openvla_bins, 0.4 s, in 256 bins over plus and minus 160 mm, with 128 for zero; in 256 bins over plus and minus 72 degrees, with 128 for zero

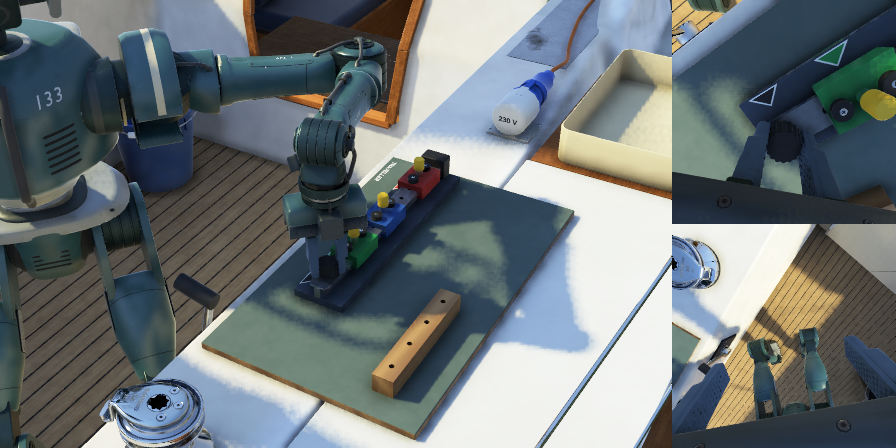R -445 -21 1090, 3 81 59, -96 19 -22, 110. L -12 60 1435, 3 81 58, 97 -16 17, 28. Base. Camera 956, -3 -81 -59

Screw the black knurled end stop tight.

128 128 128 128 128 128 255 128 128 128 126 74 90 90 128 128 128
